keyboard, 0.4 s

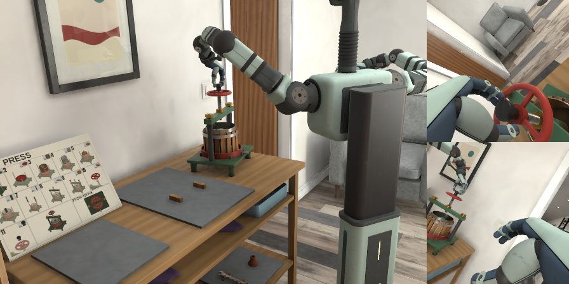R 604 290 1844, -64 75 -19, -75 -56 34, 60, tips 13 3 105, 20 76 105, 5 76 105, -8 34 55. L 8 264 1693, -1 100 -2, -53 -2 -85, 41, tips 12 -13 104, 20 -66 105, 6 -67 105, -8 -35 51. Base. Camera 643, -1 30 95, 100 5 0

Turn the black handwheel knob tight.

L> w1 q47 ring 0 1 3
